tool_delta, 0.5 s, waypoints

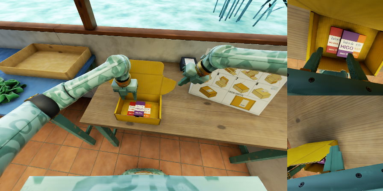R 198 397 391, -40 89 22, 89 43 -11, 0. L -77 449 335, 8 100 2, 99 -8 -12, 56. Base. Head 0 52. Camera 580, 0 79 61, 100 0 0

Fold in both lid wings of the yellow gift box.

R502499500501501500500 L496386462483506498472 B500500500
